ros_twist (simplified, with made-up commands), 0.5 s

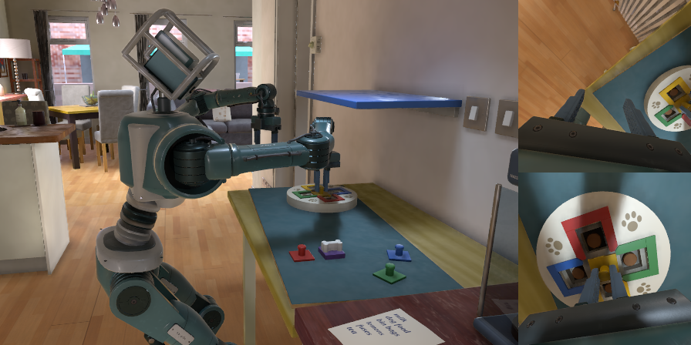R 538 -15 61, 0 0 -100, -99 15 0, 19. L 442 234 160, 0 0 -100, 43 -91 0, 70. Base. Camera -191 -1193 459, 38 89 -24, 92 -39 0

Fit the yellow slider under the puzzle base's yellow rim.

right_twist: {linear: {x: 0.009, y: 0.058, z: 0.000}, angular: {x: 0.00, y: 0.00, z: 0.10}}
right_gripper: {position: 0.010}
left_twist: {linear: {x: 0.000, y: 0.000, z: 0.000}, angular: {x: 0.00, y: 0.00, z: 0.00}}
left_gripper: {position: 0.070}
cmd_vel: {linear: {x: 0.000, y: 0.000}, angular: {z: 0.000}}
